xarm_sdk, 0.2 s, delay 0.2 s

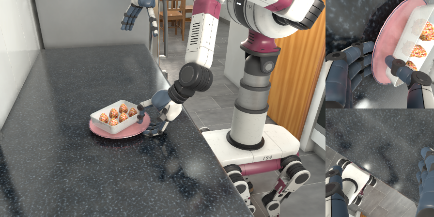R 569 -27 1154, 18 14 -97, 64 -77 1, 126, tips 0 -76 145, 23 74 147, 0 74 147, -23 74 147. L 620 345 945, 56 -32 -76, 66 -38 65, 16, tips 0 18 144, 23 -16 146, 0 -16 146, -23 -16 146. Camera 742 1092 1417, -20 -85 -48, -97 23 1
right.set_servo_cartesian([569.1, -26.8, 1153.6, 179.6, -13.4, 40.0])
right.set_gripper_position(850)
right.move_thumb(0.0, -75.8, 145.3)
right.move_index(23.0, 74.0, 146.6)
right.move_middle(0.0, 74.1, 146.8)
right.move_ring(-23.0, 74.1, 146.5)
left.set_servo_cartesian([620.2, 345.3, 944.7, 139.6, 0.0, 60.0])
left.set_gripper_position(109)
left.move_thumb(0.0, 17.8, 144.4)
left.move_index(23.0, -16.1, 146.3)
left.move_middle(0.0, -16.1, 146.3)
left.move_ring(-23.0, -16.0, 146.2)

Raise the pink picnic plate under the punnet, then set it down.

right.set_servo_cartesian([569.3, -26.5, 1153.6, 179.6, -13.3, 40.0])
right.move_thumb(0.0, -75.6, 145.4)
right.move_index(23.0, 73.2, 146.8)
right.move_middle(0.0, 73.1, 147.1)
right.move_ring(-23.0, 73.2, 146.7)
left.set_servo_cartesian([613.4, 349.0, 944.2, 139.6, 0.0, 60.0])
left.set_gripper_position(127)
left.move_thumb(0.0, 18.3, 144.4)
left.move_index(23.0, -18.1, 147.3)
left.move_middle(0.0, -18.1, 147.3)
left.move_ring(-23.0, -18.1, 147.2)
